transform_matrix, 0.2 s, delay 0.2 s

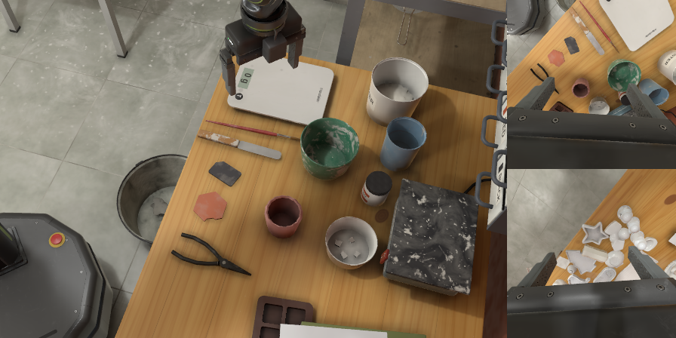R 608 111 340, 0 0 -100, 0 100 0, 110. L 230 696 305, 0 0 -100, 0 100 0, 110. Camera 744 390 1038, -43 24 -87, 48 88 1
right matrix: -1.000 0.001 -0.003 0.608 0.001 1.000 -0.002 0.111 0.003 -0.002 -1.000 0.340; gripper: 0.110
left matrix: -1.000 -0.001 0.004 0.230 -0.001 1.000 0.000 0.696 -0.004 0.000 -1.000 0.305; gripper: 0.110

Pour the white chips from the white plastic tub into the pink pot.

right matrix: -1.000 0.001 -0.001 0.608 0.001 1.000 -0.001 0.111 0.001 -0.001 -1.000 0.340
left matrix: -0.994 0.011 0.105 0.255 0.016 0.999 0.051 0.720 -0.104 0.052 -0.993 0.305
